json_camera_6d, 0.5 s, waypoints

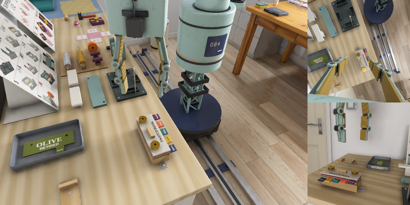R -33 -46 556, -1 74 68, 99 9 -9, 90. Camera 552, 1 -74 -68
{"arm": {"position": [-0.033, -0.046, 0.556], "rotation": [0.127, -0.669, 0.732, 0.992, 0.090, -0.090], "gripper": 0.090}}

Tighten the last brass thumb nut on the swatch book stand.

{"arm": {"position": [0.002, 0.062, 0.534], "rotation": [-0.520, -0.577, 0.629, 0.854, -0.348, 0.387], "gripper": 0.041}}
